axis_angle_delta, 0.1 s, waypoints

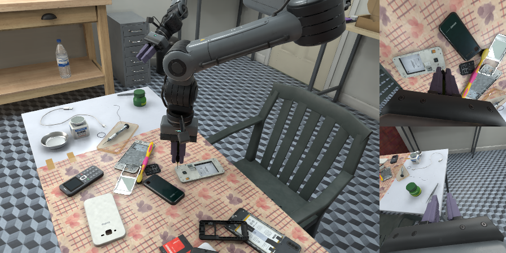R 455 -264 120, 77 28 -57, 35 -94 0, 22. L 527 309 49, 1 0 -100, 89 -46 1, 10. Base. Camera 782 882 579, -37 -74 -56, -91 41 5

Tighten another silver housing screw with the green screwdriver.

right position: -0.1 0.0 0.0; rotation: 0.07 0.17 0.98 0.1
left position: -0.3 0.0 -0.6; rotation: 0.00 0.01 -1.00 42.4; gripper: 0.0
base: 0.0 0.0 0.0
